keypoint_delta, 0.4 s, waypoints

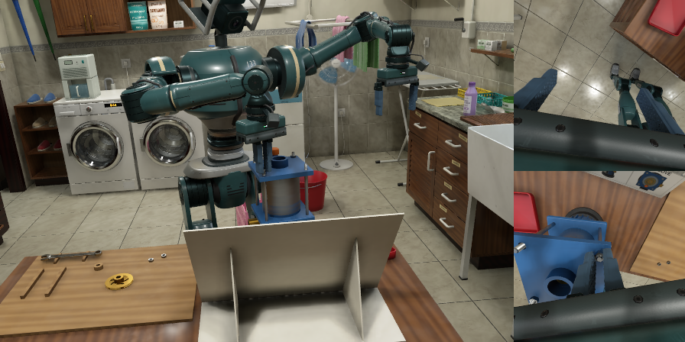R -5 352 1045, 0 100 1, -85 1 -53, 12. L 396 296 1352, 0 100 0, -92 0 -39, 110. Base. Camera 1463, -2 33 95, 100 6 0

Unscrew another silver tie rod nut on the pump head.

R498494500510500500489500497 L499499501500501500500500500 B500500500
